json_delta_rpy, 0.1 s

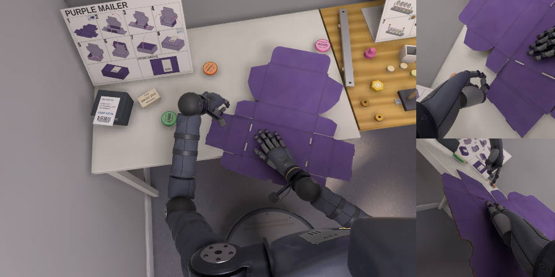R 396 23 775, 32 12 -94, 88 33 34, 30, tips 55 104 74, 26 144 97, 4 154 101, -17 145 98, -40 124 84. L 558 203 865, -9 8 -99, -74 66 12, 0, tips 33 -78 95, 29 -110 121, 5 -41 64, -10 -38 59, -22 -37 55. Base. Camera 137 198 1772, 35 4 -94, -11 -99 -8

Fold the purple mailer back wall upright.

{"right": {"grip": 0.15}}
